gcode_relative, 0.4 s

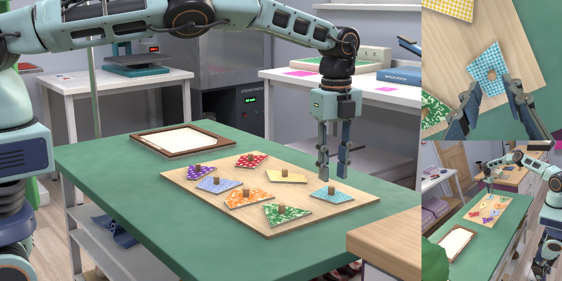R 679 -207 76, -1 0 -100, 98 -20 -1, 35. Base. Camera -140 -1011 477, 51 81 -28, 84 -54 -4

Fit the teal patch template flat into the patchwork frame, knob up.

G91 G1 X2.3 Y4.4 Z-33.1 A0.0 B-0.3 C0.6 S0.0
